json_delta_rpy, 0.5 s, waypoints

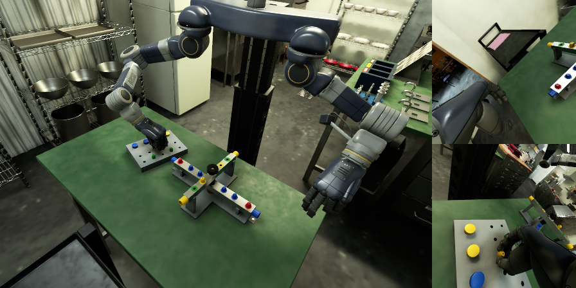R 336 -221 893, 0 0 -100, -36 93 0, 9, tips 15 32 124, 24 56 126, 7 57 125, -10 40 66, -21 39 60. L 442 377 1059, 0 -1 -100, -94 35 -1, 37, tips 15 -21 125, 23 -72 125, 6 -73 125, -10 -40 66, -21 -39 60. Base. Camera 881 301 1527, -69 -33 -64, -48 88 6

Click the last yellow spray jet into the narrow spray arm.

{"right": {"position": {"x": 0.3, "y": -0.4, "z": 0.2}, "rotation": {"roll": 0.0, "pitch": -0.2, "yaw": -0.5}, "grip": 0.00, "thumb": {"thumb_x": 2.1, "thumb_y": 23.0, "thumb_z": -8.9}, "index": {"index_x": -2.9, "index_y": -11.7, "index_z": -4.9}, "middle": {"middle_x": -1.2, "middle_y": -11.5, "middle_z": -5.9}, "ring": {"ring_x": 0.0, "ring_y": 0.0, "ring_z": -3.0}, "little": {"little_x": 1.0, "little_y": 0.0, "little_z": -3.0}}, "left": {"position": {"x": 0.1, "y": 0.2, "z": -0.2}, "thumb": {"thumb_x": 0.0, "thumb_y": 0.5, "thumb_z": 0.0}, "index": {"index_x": 0.0, "index_y": -0.1, "index_z": 0.0}, "middle": {"middle_x": 0.0, "middle_y": -0.5, "middle_z": 0.9}, "ring": {"ring_x": -0.1, "ring_y": 0.1, "ring_z": -0.4}, "little": {"little_x": 0.3, "little_y": 0.1, "little_z": 0.0}}, "base": {"forward": 0.4, "left": 0.1, "turn_left": 0.0}}
